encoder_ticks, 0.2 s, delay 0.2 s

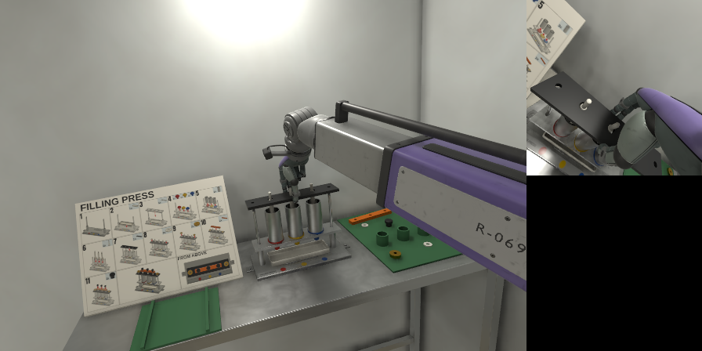R joints -16 101 152 -9 -66 13, 752 194 1068, -2 -2 -100, 100 7 -2, 51, tips 16 15 122, 24 82 123, 6 81 123, -8 28 64, -17 31 56. Torso joints 650. Base. Camera 8 356 1366, 95 -12 -29, -16 -98 -14
1862,3199,152,1949,1295,2198,51,16,15,122,24,82,123,6,81,123,-8,28,64,-17,31,56,650,0,0,2048

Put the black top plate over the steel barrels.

1862,3193,150,1948,1300,2199,37,15,31,119,23,81,124,6,67,120,-8,28,63,-17,31,57,650,0,0,2048
